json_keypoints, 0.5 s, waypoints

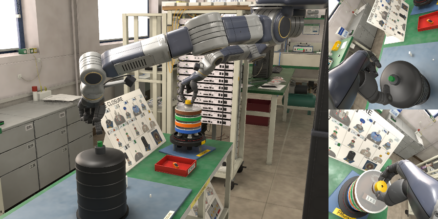R 479 -140 248, 0 1 -100, 99 -15 0, 23, tips 15 28 124, 24 65 125, 6 66 126, -10 42 56, -22 42 51. L 509 509 278, 0 0 -100, -64 77 0, 30, tips 16 -16 107, 16 -78 107, 7 -44 74, -10 -40 66, -21 -39 59. Base. Camera -110 1341 611, 42 -87 -25, -90 -44 0
{"right": {"points": [479.7, -141.1, 367.9, 458.0, -137.0, 248.0, 500.6, -143.4, 247.8], "thumb": [15.0, 27.6, 124.2], "index": [23.6, 65.0, 125.1], "middle": [5.8, 66.3, 125.6], "ring": [-9.8, 42.4, 56.1], "little": [-21.9, 41.5, 51.1]}, "left": {"points": [509.5, 509.0, 398.3, 493.5, 528.6, 278.3, 525.4, 490.2, 278.2], "thumb": [16.0, -15.9, 107.0], "index": [16.1, -77.7, 107.5], "middle": [6.5, -43.8, 74.3], "ring": [-9.6, -40.3, 65.7], "little": [-21.2, -39.0, 59.2]}, "base": [0.0, 0.0, 0.000]}

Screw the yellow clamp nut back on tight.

{"right": {"points": [480.1, -141.1, 367.2, 471.6, -129.6, 247.2, 488.1, -152.6, 247.2], "thumb": [15.1, 43.9, 119.3], "index": [22.5, 58.4, 123.3], "middle": [5.5, 57.6, 122.6], "ring": [-9.9, 42.3, 56.1], "little": [-21.6, 41.6, 51.1]}, "left": {"points": [510.4, 509.1, 397.8, 494.3, 528.7, 277.9, 526.2, 490.3, 277.8], "thumb": [15.1, -16.0, 107.0], "index": [16.1, -77.4, 107.7], "middle": [6.6, -43.8, 74.4], "ring": [-9.7, -40.2, 65.0], "little": [-21.6, -38.9, 58.6]}, "base": [0.0, -0.1, 0.000]}
